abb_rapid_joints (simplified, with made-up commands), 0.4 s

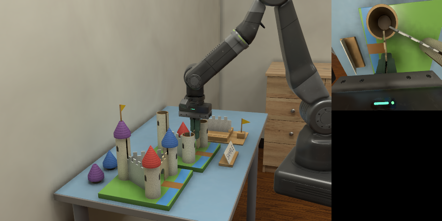R joints -28 31 100 0 48 108, 460 137 89, 0 0 -100, 99 17 0, 2. Torso joints 374. Base. Camera -134 1216 566, 53 -79 -30, -84 -55 -3
MoveAbsJ [-27.8,31.0,100.4,-0.1,48.5,108.3], v10, fine, tool0;
g_MoveTo 2.5;
Set_torso [373.8];
Set_base [0.0,0.0,0.0];

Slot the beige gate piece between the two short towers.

MoveAbsJ [-27.7,31.8,100.7,-0.1,47.4,108.2], v20, fine, tool0;
g_MoveTo 0.3;
Set_base [0.0,-0.2,0.0];
